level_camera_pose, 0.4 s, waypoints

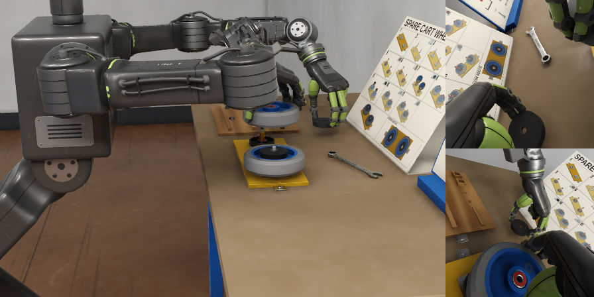R 103 414 1546, 0 99 16, 74 -11 66, 96, tips 16 -25 117, 22 109 123, 4 108 125, -12 103 122, -28 100 105. L 238 473 1682, 0 100 -1, -58 0 82, 51, tips 15 -14 125, 24 -80 125, 6 -80 125, -10 -43 56, -22 -42 51. Base. Camera 508, -1 31 95, 100 2 0
R526603637500599516574489566096t500500500i500500500m500500500r500500500l500500500 L560618670500600499442500582051t500500500i500500500m500500500r500500500l500500500 B500500500

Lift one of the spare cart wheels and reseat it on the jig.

R536603616492598520579494561096t496514504i498475506m501487501r501496501 L560618670500600499442500582038t501487499i499506499m500506499l501500500
